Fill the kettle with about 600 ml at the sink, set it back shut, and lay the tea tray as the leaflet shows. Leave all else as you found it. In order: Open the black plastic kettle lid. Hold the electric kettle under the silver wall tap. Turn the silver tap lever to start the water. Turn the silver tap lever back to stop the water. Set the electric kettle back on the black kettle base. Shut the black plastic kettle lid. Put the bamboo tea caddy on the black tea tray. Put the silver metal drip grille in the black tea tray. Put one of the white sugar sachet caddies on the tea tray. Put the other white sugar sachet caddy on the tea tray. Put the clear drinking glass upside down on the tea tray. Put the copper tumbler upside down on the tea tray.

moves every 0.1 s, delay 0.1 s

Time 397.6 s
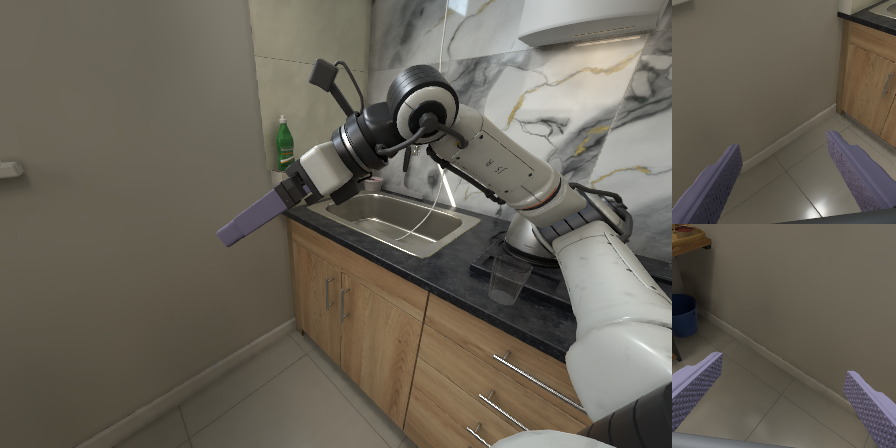C524 R470539338422558525531500595128e586538331 L393539269483557580598500521090e383554167 E458524

B549500500
B542500500
B535500500
B527500500
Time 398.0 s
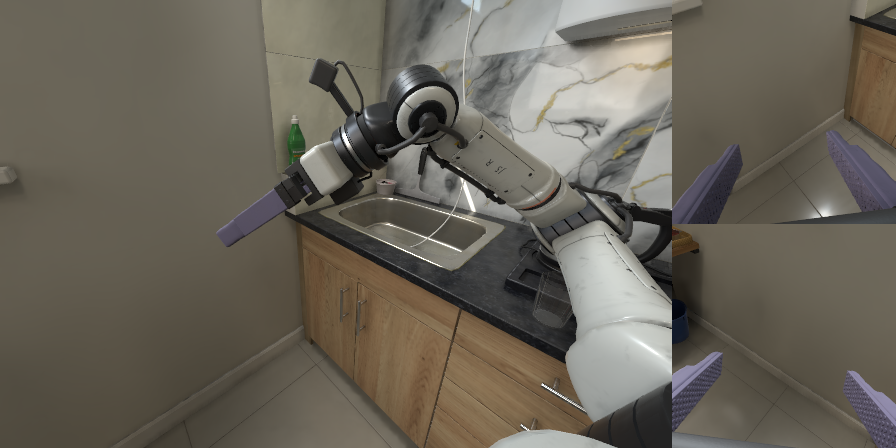C524 R470539338422558525531500595128e586538331 L393539269483557580598500521090e383554167 E458524

B517500500
B508500500
B503500498
B505500492
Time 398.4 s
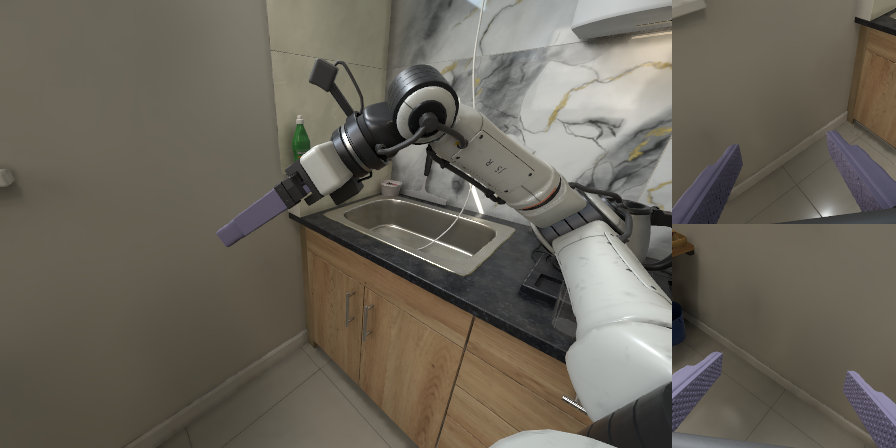C524 R470539338422558526531500595128e586538331 L393539269483557580598500521090e383555168 E458524

B511500484
B518500476
R500501501 L500501502 B523499469
B527499462
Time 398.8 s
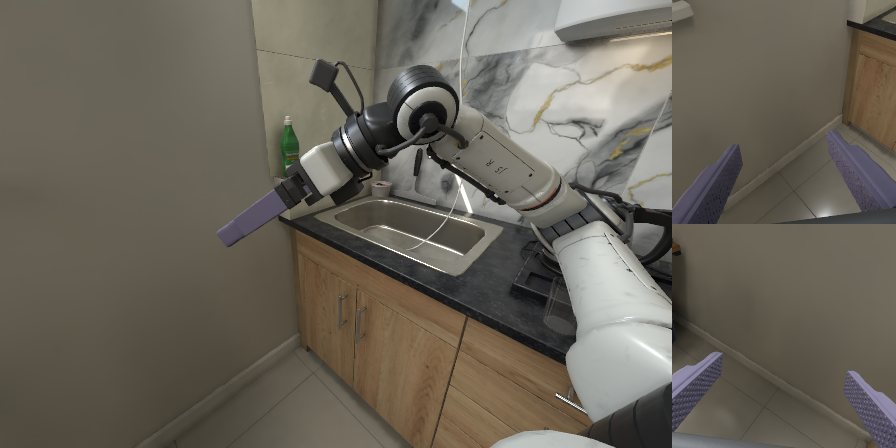C524 R470539338422558526531500595128e586538331 L393539270483557580598500521090e383555168 E458524

B532499455
B536499449
R500500501 B540498443
B544497438
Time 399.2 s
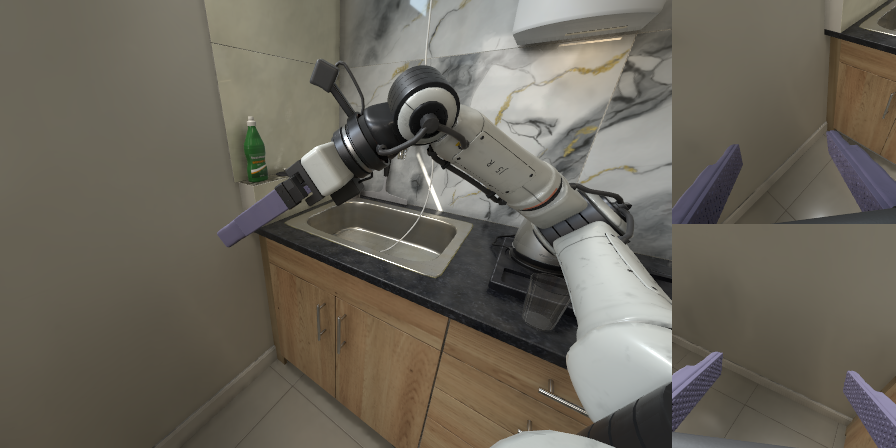C524 R470539338422558526531500595128e586539331 L393539270483557580598500521090e383555168 E458524

L501500501 B547497433
R500501501 B549497429
B552496426
B554496423
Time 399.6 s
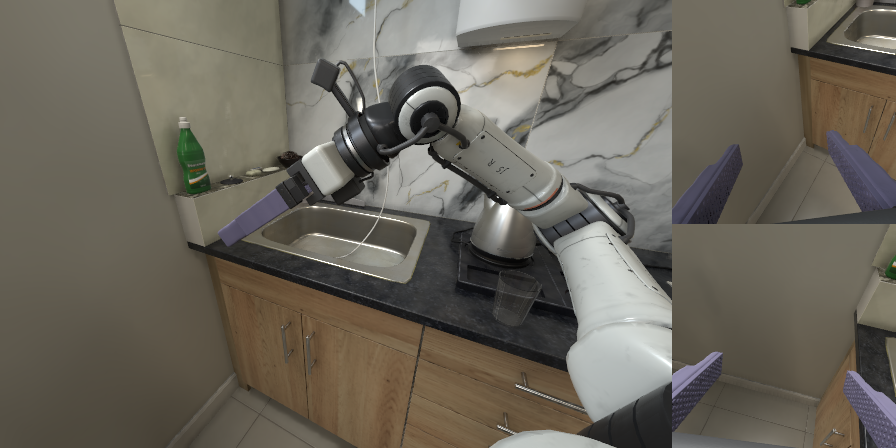C524 R470539338422557526531500595128e585539331 L393539270483557580598500521090e387555162 E458524

L500500501 B556496421
B557496419
B558496418
B557495418
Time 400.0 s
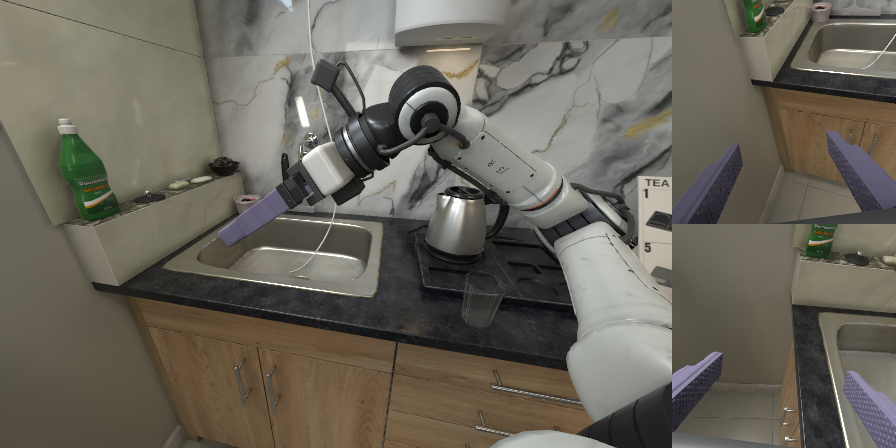C524 R470539338422558526531500595128e585539330 L393539270483557580598500520090e387555162 E458524

B557495419
B556496420
B555496422
B553496424
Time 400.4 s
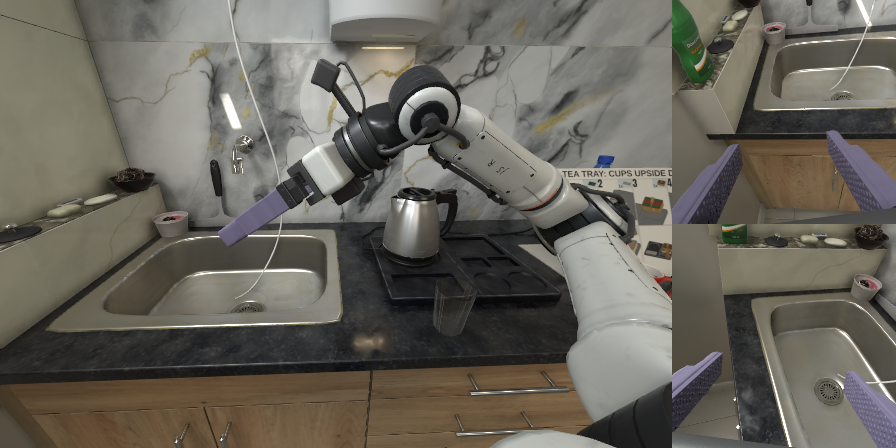C524 R470539338422558526531500595128e587539331 L393539270483557580598500520090e383554168 E458524

B550497428
B547497432
B544497437
B541498442
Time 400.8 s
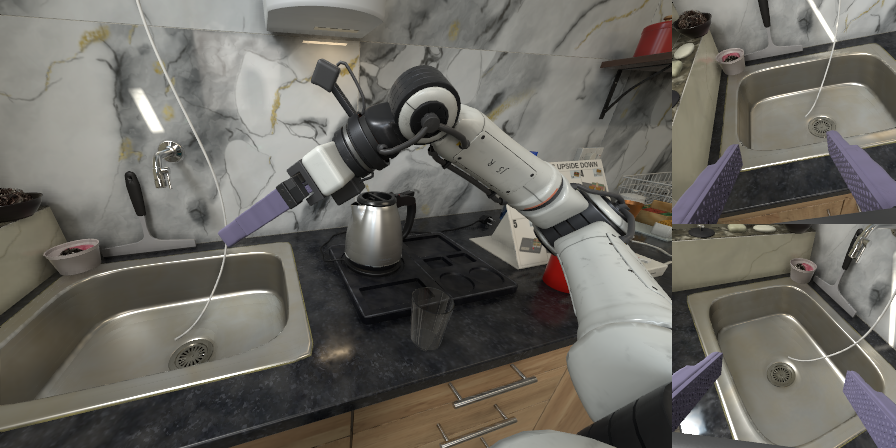C524 R470539338422558526531500595128e587539330 L393539270483557580598500521090e383554168 E458524

B537499448
B532499454
B528499460
B523499467
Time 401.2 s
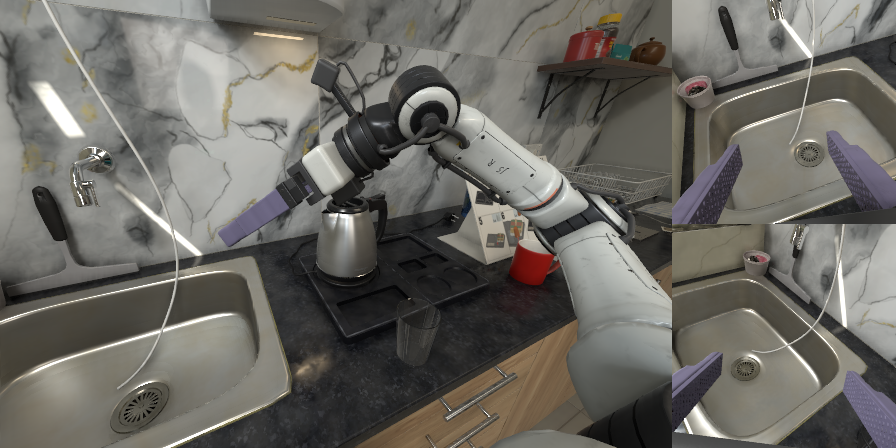C524 R470539338422558525531500595128e586539330 L393539270483557580598500521090e385554165 E458524

R499500499 L500500499 B518499474
B512500482
L500499499 B507500489
L499499498
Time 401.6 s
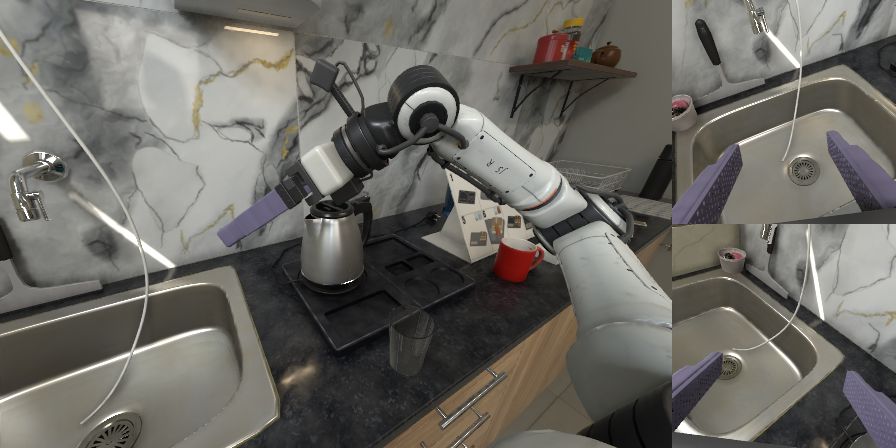C524 R470539338422558525531500595128e586538331 L393539270483557580598500521090e383554168 E458524

R500499500
hold
hold
hold
E504499
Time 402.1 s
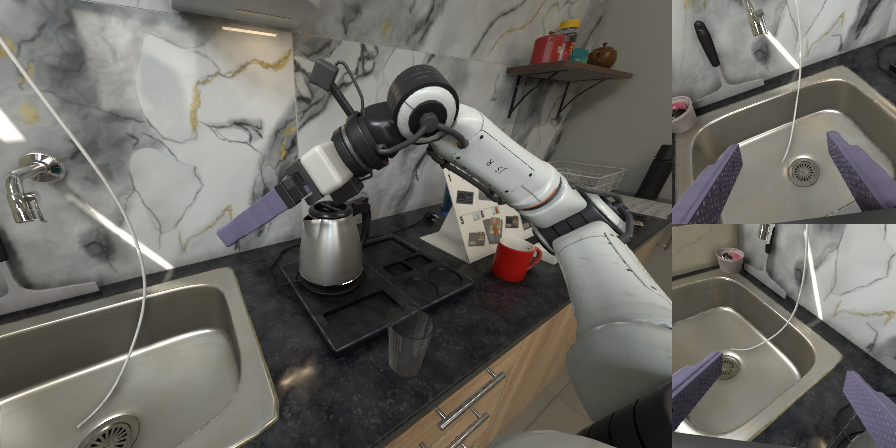C524 R470539338422558526531500595128e586538331 L393539269483557580598500521090e383555167 E458524

E523494
E552487
E576481
E584479
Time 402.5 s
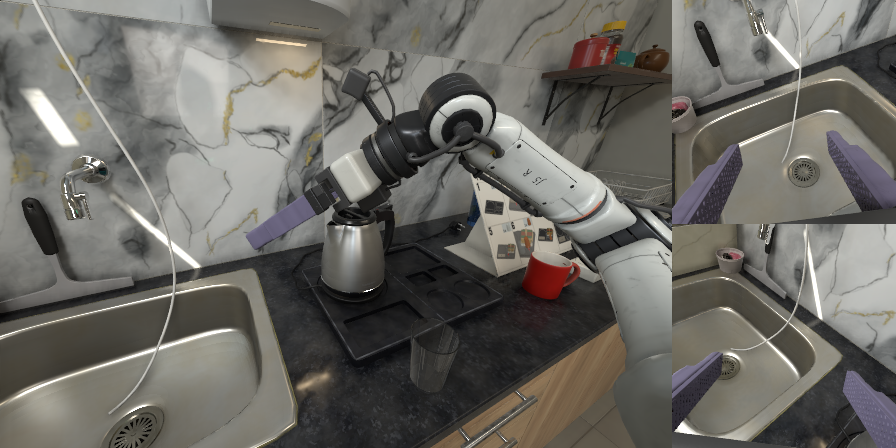C522 R490540342428558539547500588128e603539314 L402540287497557582600500503090e375556189 E468521

E568483
hold
hold
hold
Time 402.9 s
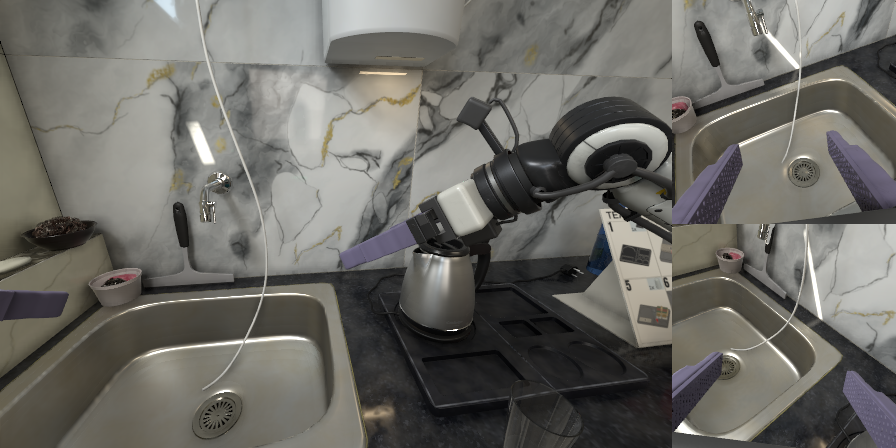C518 R516541341439558554566500575128e620541288 L419541308516557581598500480090e369557219 E481518

hold
hold
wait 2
R509500505500503500490 L503499510502497500494
R519500512499507499472 L507497522505493500483
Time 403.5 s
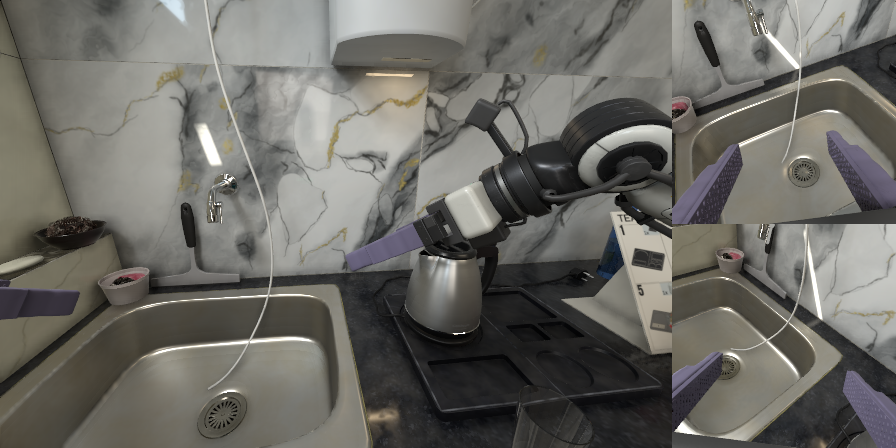C518 R519541342440558556568500573128e621541287 L420541310515556581598500482090e370557221 E482518

R529500518498511499500 L511495533507489500500
R536500522498514499460 L513494540509486500472
R541500524498515499460 L515493543510485500500
R542501525498515499460 L515492544510485500478
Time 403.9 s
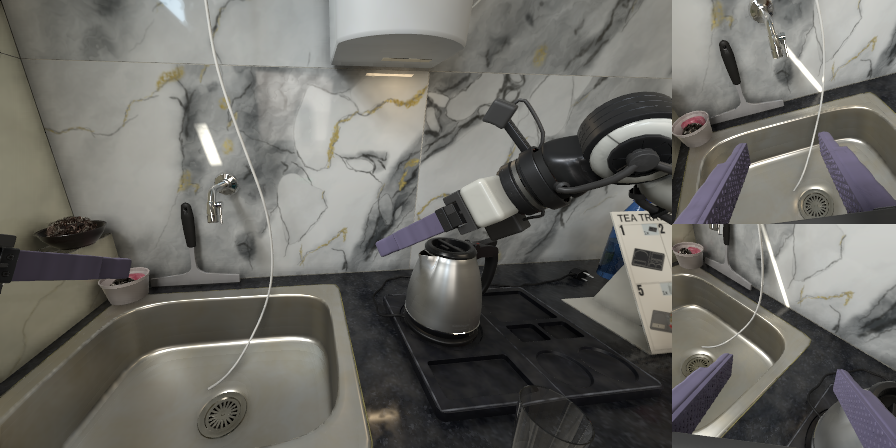C518 R533541351453560564581501559088e624542284 L425539327499546589600501501062e376557238 E482518

R542501525498516499472 L514493543510485501500
R542500525498516498460 L513494540510486501495
R541500523498515498460 L510495531508489500500
R537500521498514499460 L507496522506492500500
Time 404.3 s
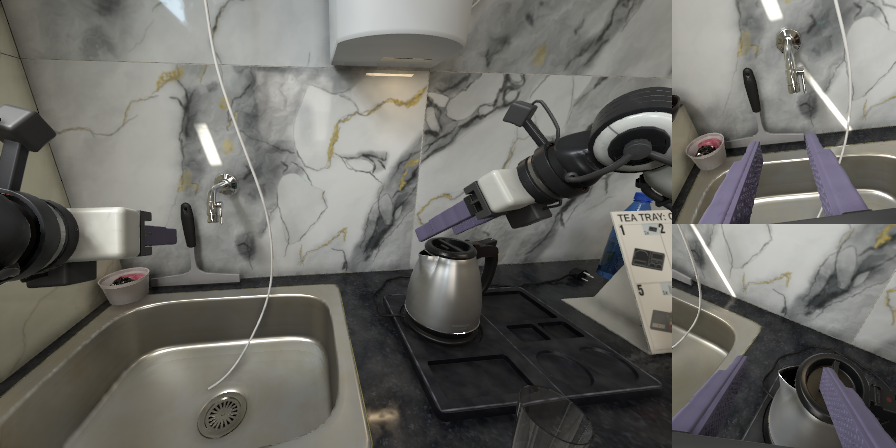C518 R552542362470563571592501539056e625542282 L431536344480534592598501521046e388555255 E482518

R529500516499511499478 L504498511
R519500511500508499500
R510500505 L499499500501500500500
R503500502
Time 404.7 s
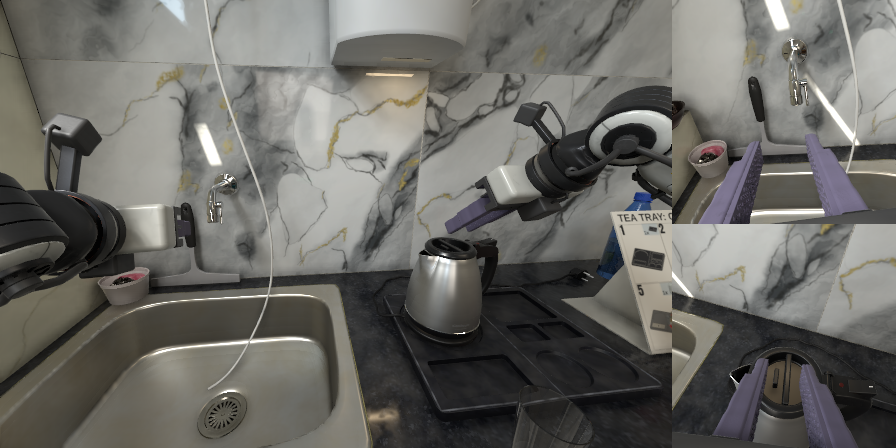C518 R561542367479564574596500527034e625543282 L432535347477531592597500524046e390555258 E482518

hold
hold
hold
hold
R498506506
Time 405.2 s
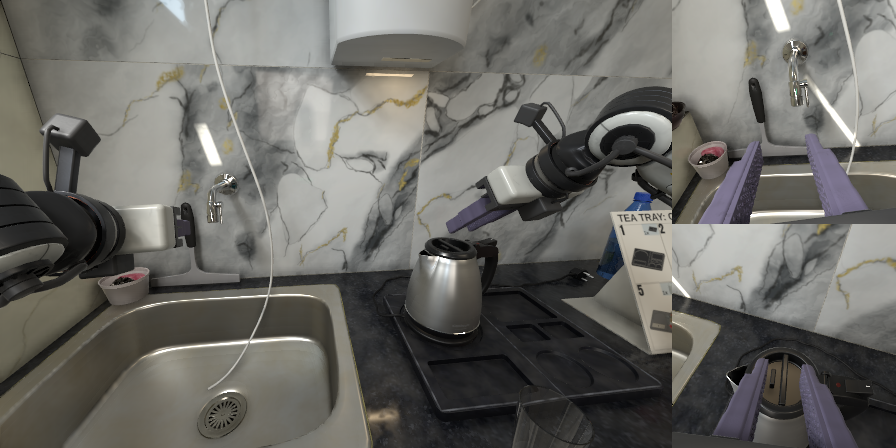C518 R561542367479564574596500527034e625543282 L432535347477531592597500524046e390555258 E482518

R496513511500499500500
R495517512499498500500
R496516511
R497515508 L500500500
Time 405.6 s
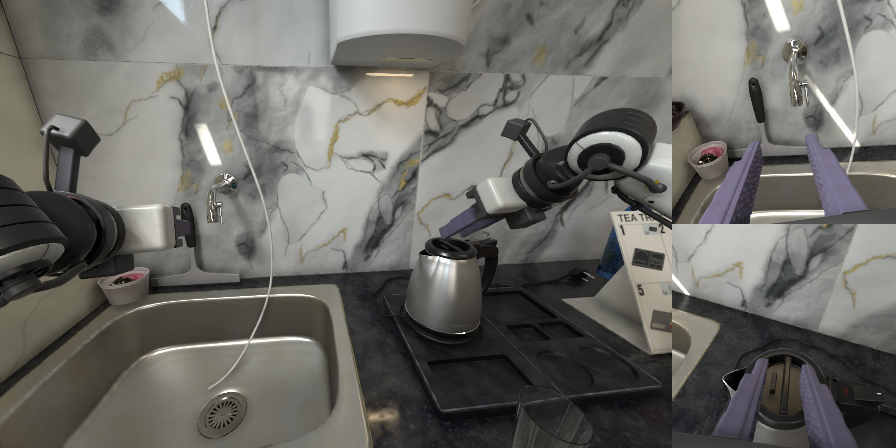C518 R559549373478565573596500529034e624544283 L432535347477531592597500524046e390555258 E482518

R499514504
R500513502
R499510502
R499506501
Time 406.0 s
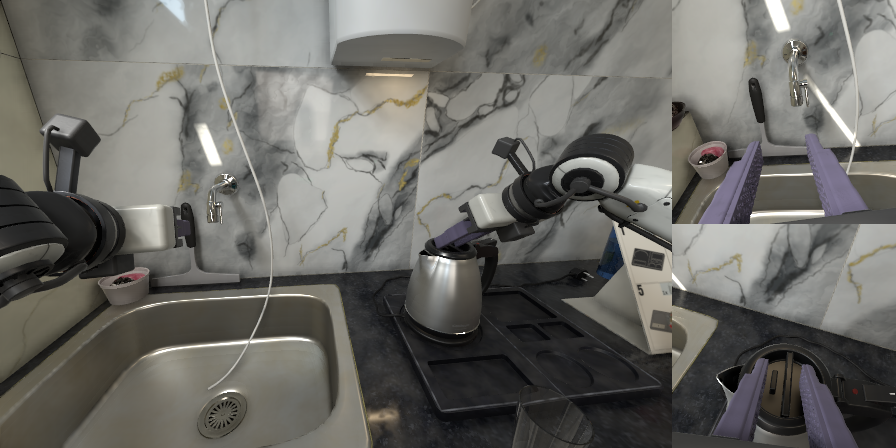C518 R559554374478565573596500529034e625545282 L432535347477531592597500524046e390555258 E482518

hold
R500500500
R500500500500499500466
hold
hold
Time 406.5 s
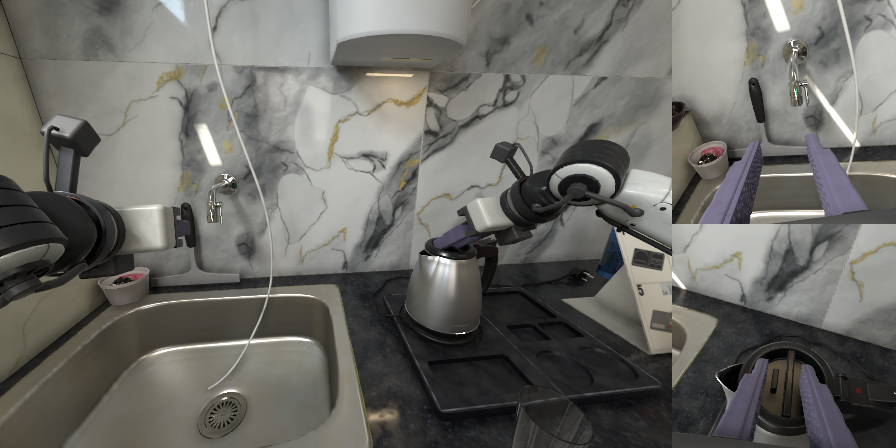C518 R559554374477565573595500530032e625545282 L432535347477531592597500524046e390555258 E482518

hold
hold
R499498500499500504500
R499496500498500508500
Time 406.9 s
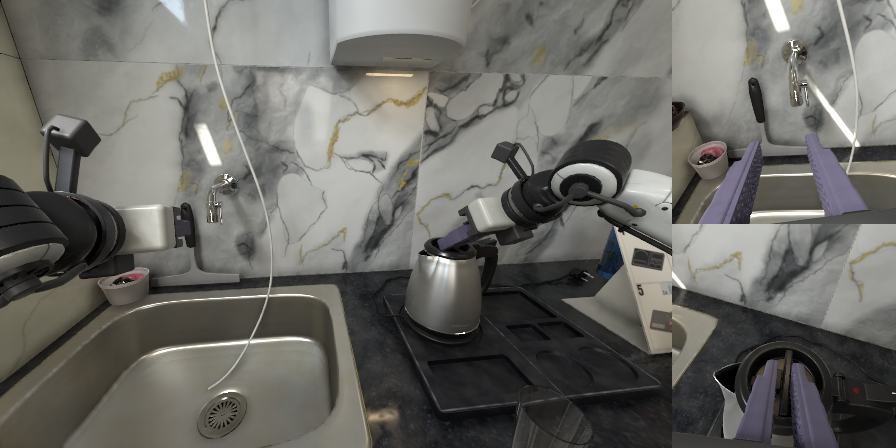C518 R559554374477565573596501530014e625545281 L432535347477531592597500524046e390555258 E482518

R499494500496500512500
R500492500495500516500
R501492500495500517500
R501492501495500517500
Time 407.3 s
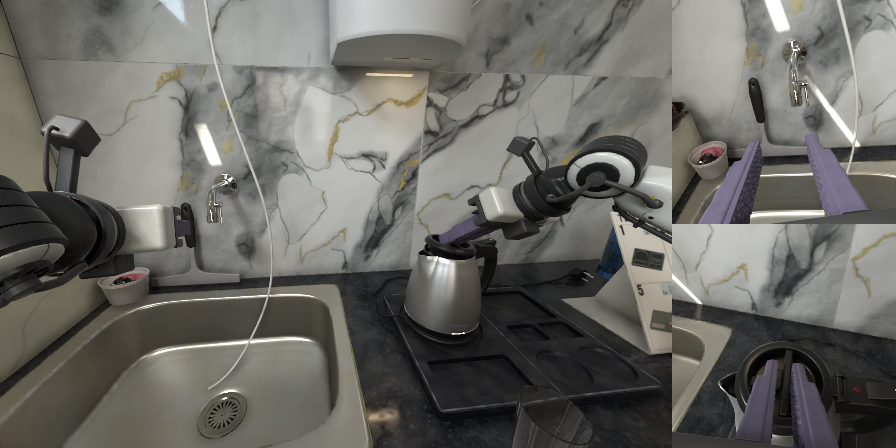C518 R559551374463563569593522529014e627546278 L432535347477531592597500524046e390555258 E482518

R502492501495500517500
R502492501495500517500
R503492501495501517500
R504492501495501518500
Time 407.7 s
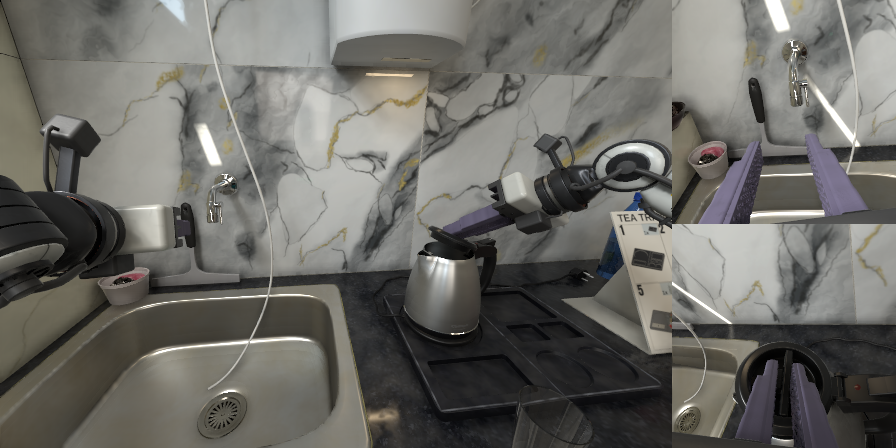C518 R560547374448557564584548527014e629546275 L432535347477531592597500524046e390555258 E482518

R505492501495500518500
R505493502495500517500
R505493502495501517500
R506493502495501517500
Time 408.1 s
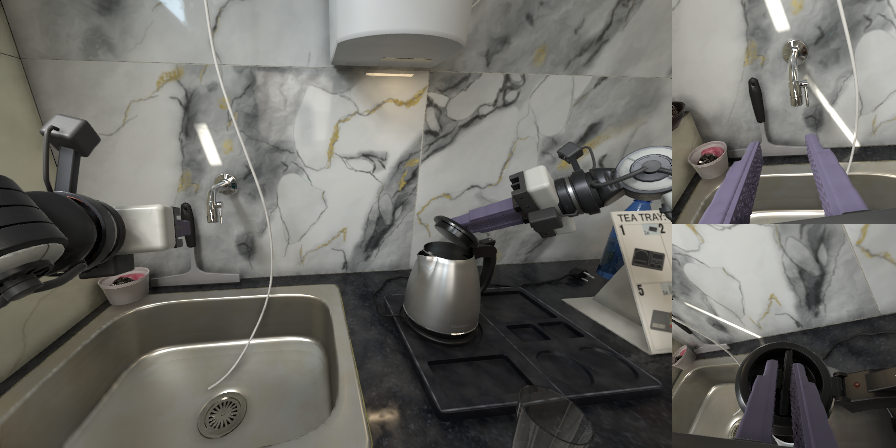C518 R563544375434546559568570521014e631547271 L432535347477531592597500524046e390555257 E482518

R506494502495500517500
R507494502495500517500
R507494502495500517500
R507494502495500518500
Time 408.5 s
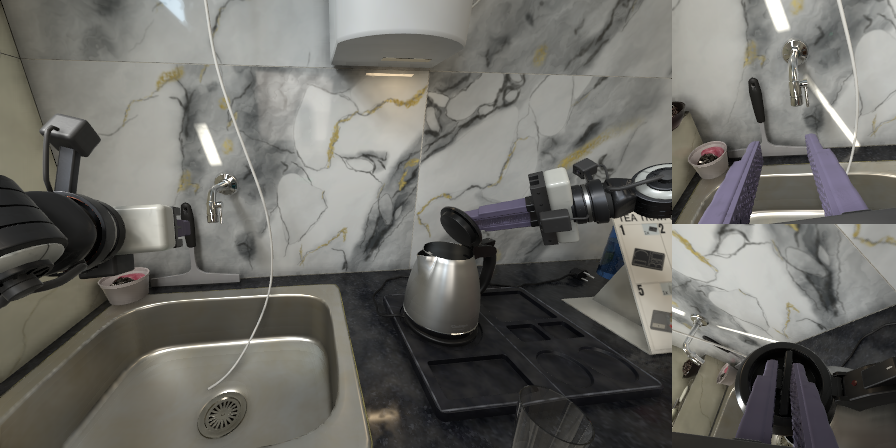C518 R566542376424532556547587515014e632547269 L432535347477531592597500524046e390555257 E482518

R507495502495500518500
R508496502495501517500
R508496502495501517500
R507496502495500516500
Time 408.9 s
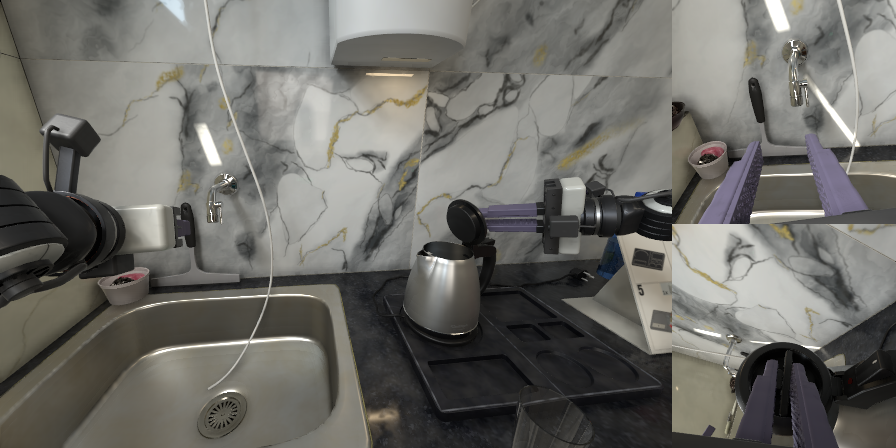C518 R570540377417513555519598506014e632547267 L432535347477531592597500524046e390555257 E482518

R506497502496500513500
R505497501498500509518
R503498500499500504500
hold
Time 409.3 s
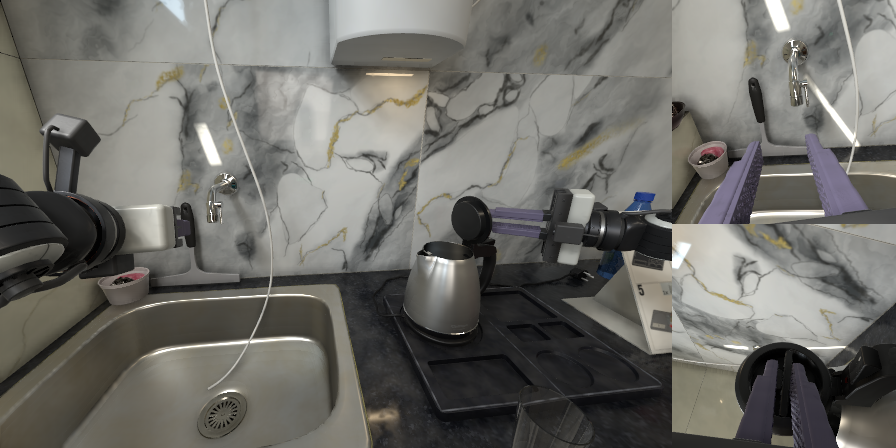C518 R572540378416504554505600502014e632548267 L432535347477531592597500524046e390555257 E482518

hold
R499500500500500500500
hold
hold
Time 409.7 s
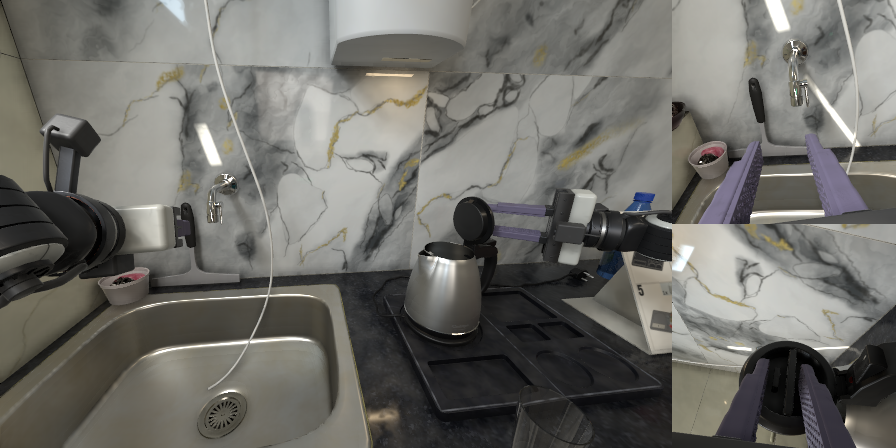C518 R572539378416503554505600502032e632548267 L432535347477531592597500524046e390555258 E482518

hold
R509500499
R518499498
R527499491
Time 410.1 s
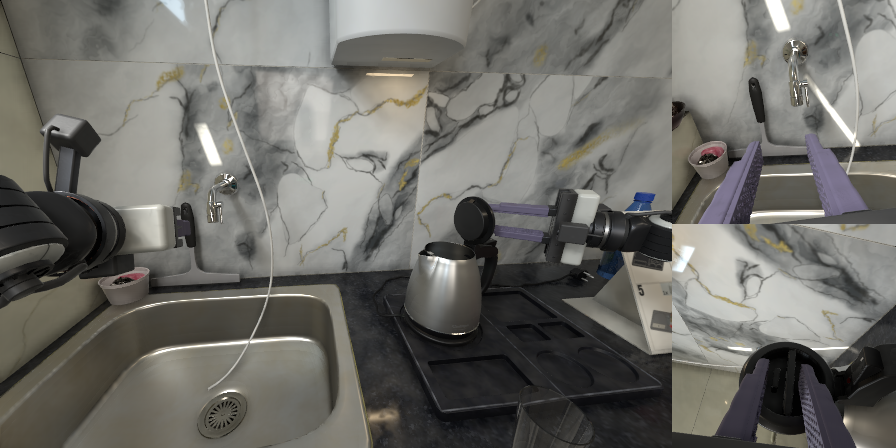C518 R576539377416503554505600502032e633547266 L432535347477531592597500524046e390555258 E482518

R530500485500501500497
R526502482499506500500
R520505484498511499496
R512507491498515498500
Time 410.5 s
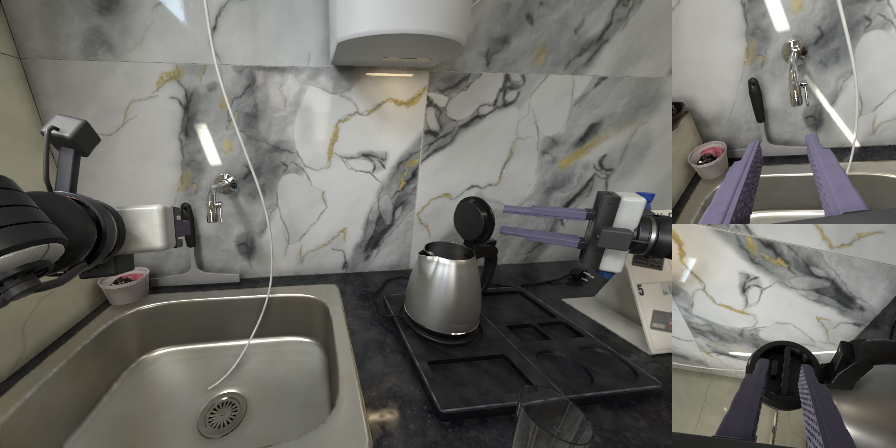C518 R587540371421504562506600500029e636545254 L432535347477531592597500524046e390555258 E482518

R505509498498517498497
R502510501498518499500
R503510501497518499500
R504509501497518498500
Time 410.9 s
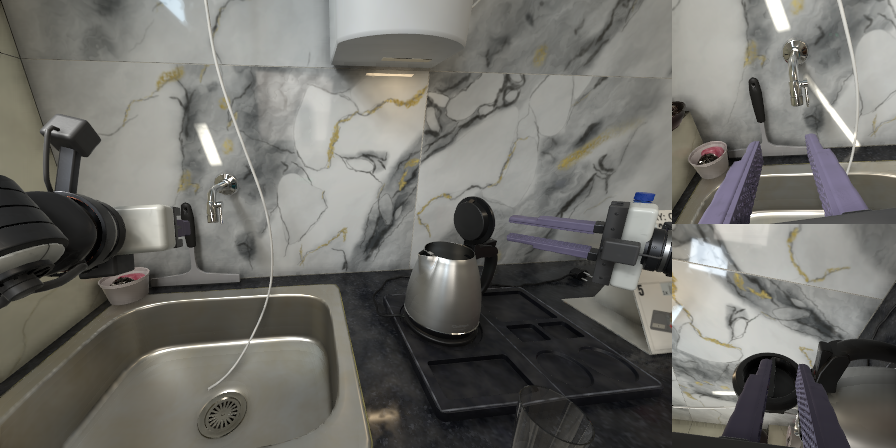C518 R589545370444509582507600494026e636540241 L432535347477531592597500524046e390555258 E482518

R504509501497518498496
R504509500498518499500
R503511500498517499497
R500521501500515499500
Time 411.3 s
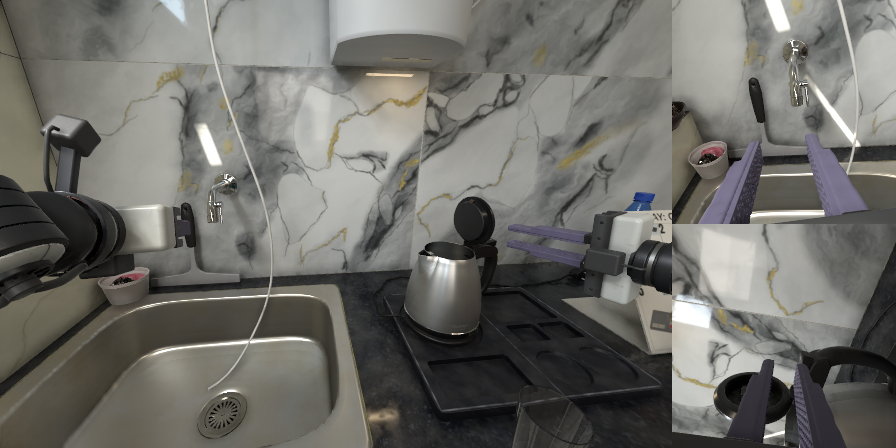C518 R591549370468513594507599489019e635532236 L432535347477531592597500524046e390555258 E482518

R496533502503512500500
R493537503505506502500e506534511
R490536504506500502500e505536511
R489533503506497502497e503532511
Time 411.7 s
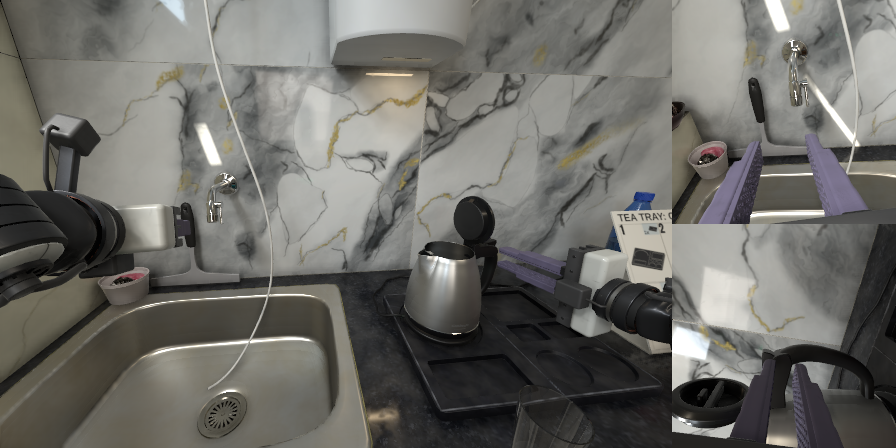C518 R587565371473504596504600497016e637544240 L432535347477531592597500524046e390555258 E482518

R490527502505497502500
R493520501503497501500
hold
hold
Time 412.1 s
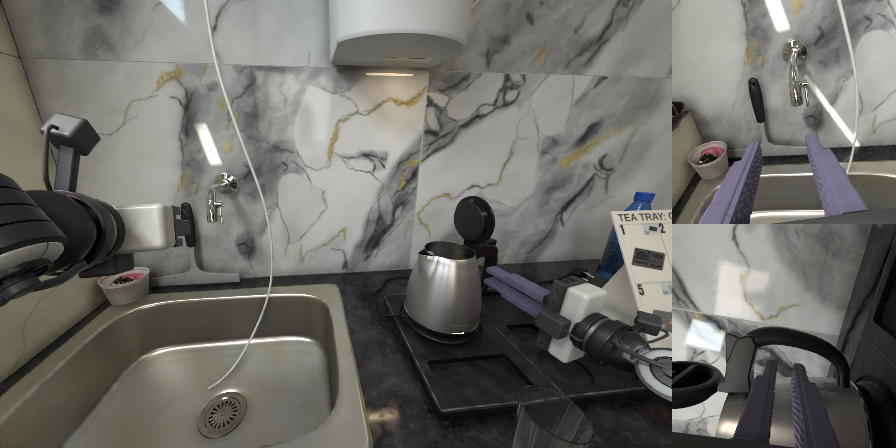C518 R584571372470499596502600501016e637551243 L432535347477531592597500524046e390555258 E482518

hold
R500501500e500503498
Re500509496
Re499513497
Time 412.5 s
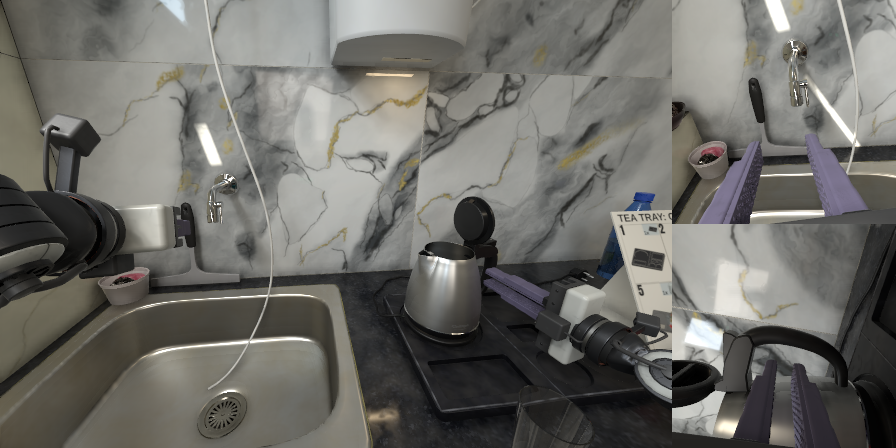C518 R584572372470500596502600501016e637553242 L432536347477531592597500524046e390555258 E482518

Re499512497
Re499513496
Re498513498
hold
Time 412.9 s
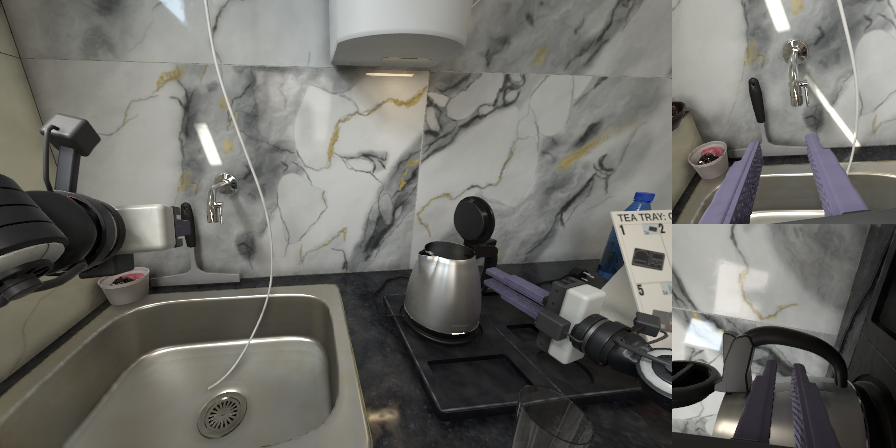C518 R584571372470500596502600501016e636559241 L432535347477531592597500524046e390555258 E482518

hold
hold
R497500509
R494500519
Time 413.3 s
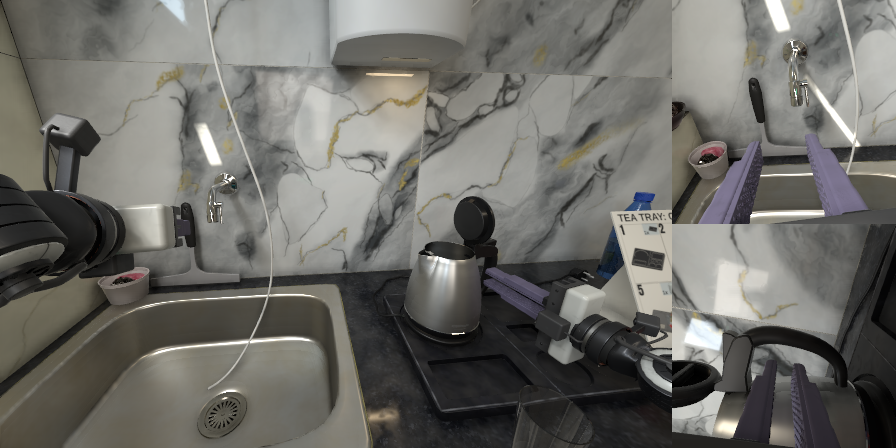C518 R584571373470500595502600501016e636559243 L432535347477531592597500524046e390555258 E482518

R492501524
R492501525
R492501526
R492502525
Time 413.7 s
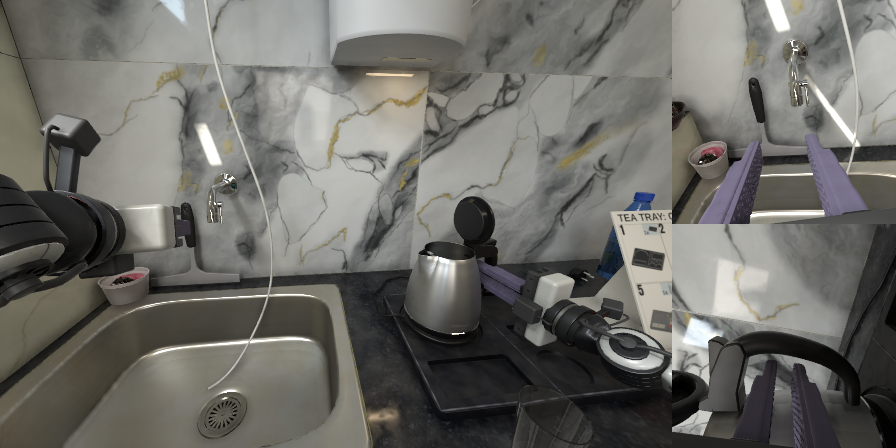C518 R580572384470500595502600501016e635555256 L432535347477531592597500524046e390555258 E482518

R493503520
R495503513500501500540
R497502506500500500540
R499501502500500500540
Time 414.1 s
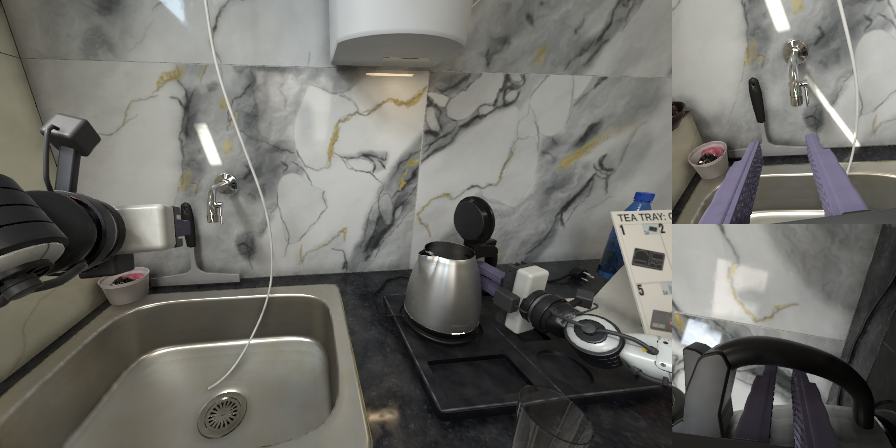C518 R578573391470500595502600501016e634553263 L432535347477531592597500524046e390555258 E482518

R500500500500500500540
R500500500500500500533
R500499500
hold
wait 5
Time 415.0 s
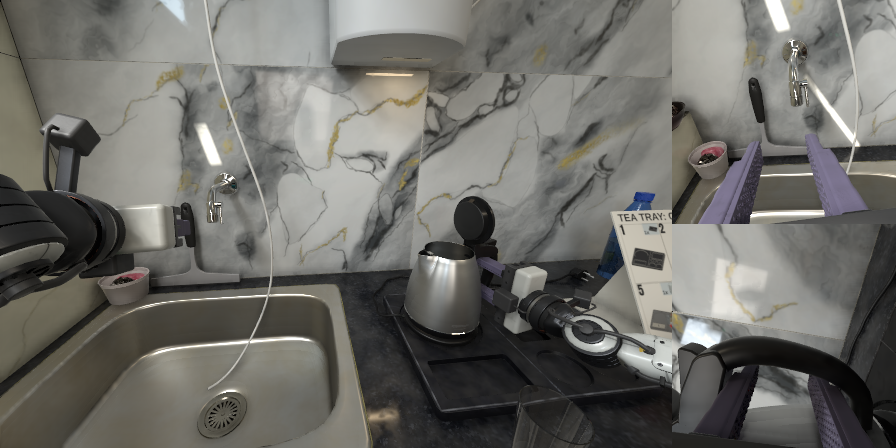C518 R578573391470500595502600501052e633553263 L432535347477531592597500524046e390555257 E482518

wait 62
R500497500
R501489500
R500478500
R499470499
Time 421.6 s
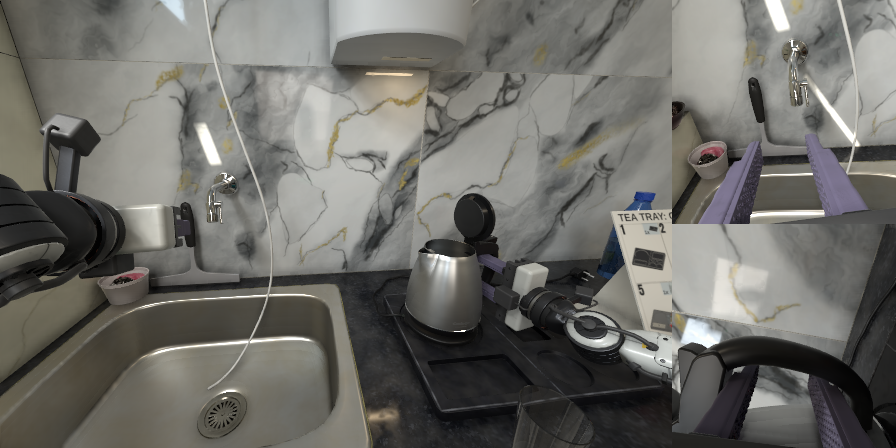C518 R578567391470500595503600501052e634553262 L432535347477531592597500524046e390555257 E482518

R498468499
R491469499
R479472499
R464483498
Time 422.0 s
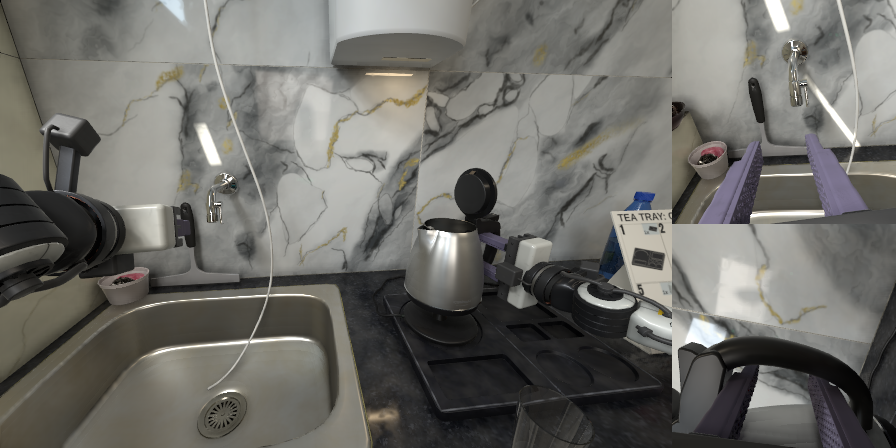C518 R572555391471500596503600501052e634551263 L432535347477531592597500524046e390555257 E482518

R453494497499500501500
R448500497
R448501497
R448501496
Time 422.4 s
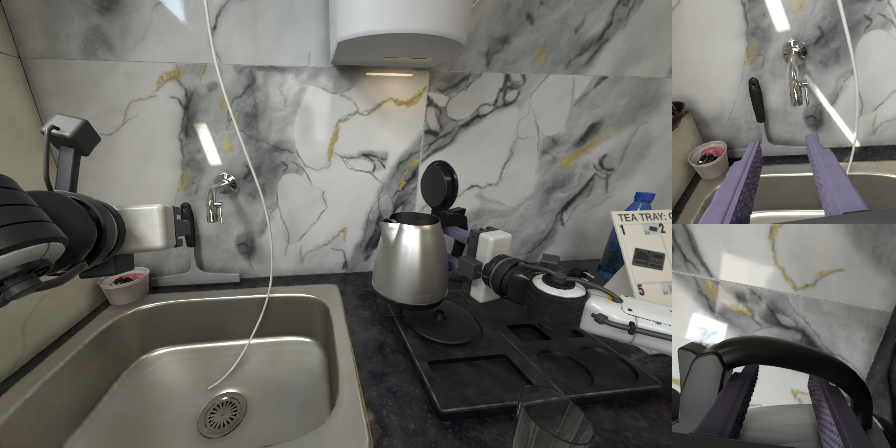C518 R552556390471500596504600501052e628548276 L432535347477531592597500524046e390555257 E482518

R448501496498499501500e477491536
R448500496e472489538
R448499496
R448502496
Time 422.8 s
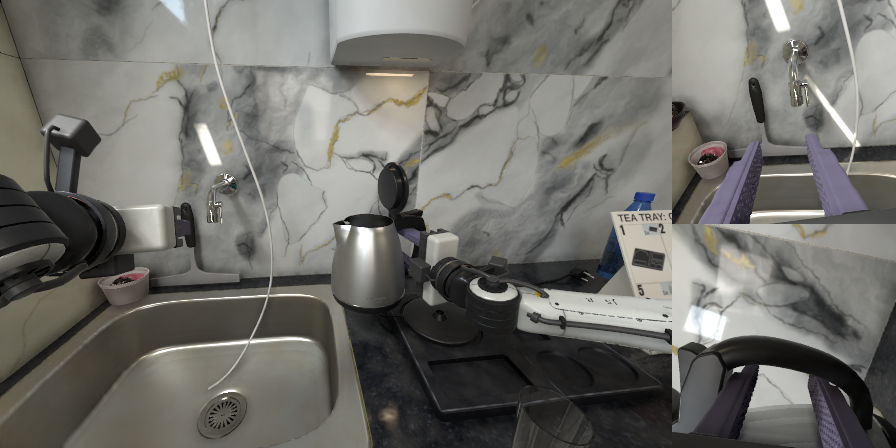C518 R529557388471501596504600500052e617545293 L432536347477531592597500524046e390555257 E482518

R448502497498500501500
R449504497e459495532
R450506497498499501500e458497528
R452511497e458500524
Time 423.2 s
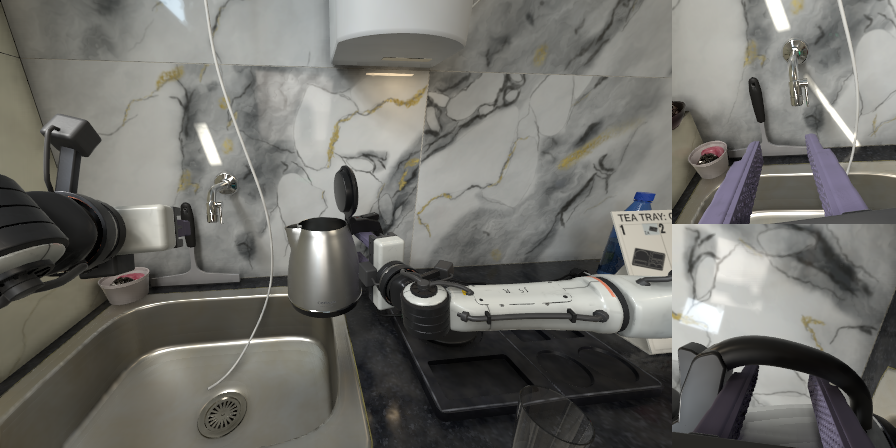C518 R504560387471503596504600498052e598544307 L432536347477531592597500524046e390556257 E482518

R453514497498499501500e456502521
R455520497
R457521498498499501500
R459525498497499501500
